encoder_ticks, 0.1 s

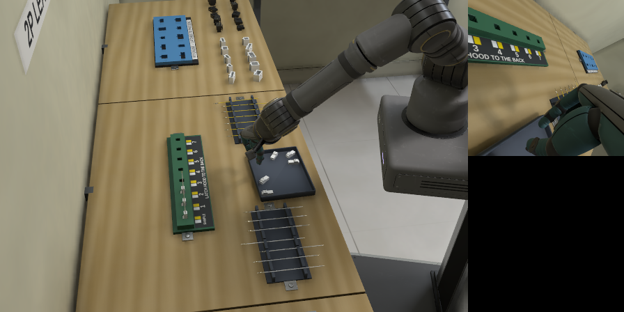R joints -63 47 -38 103 -19 42 92, 467 116 858, -12 -13 -98, 67 -74 2, 9, tips 13 25 105, 13 55 105, 6 37 62. Torso joints 566. Base. Camera 363 1084 1647, 12 -77 -63, -99 -16 0
1335,2580,1612,3223,1837,2522,3098,9,13,25,105,13,55,105,6,37,62,566,0,0,2048

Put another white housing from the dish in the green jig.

1354,2576,1608,3247,1927,2676,3176,9,13,24,105,12,55,105,6,37,62,566,0,0,2048
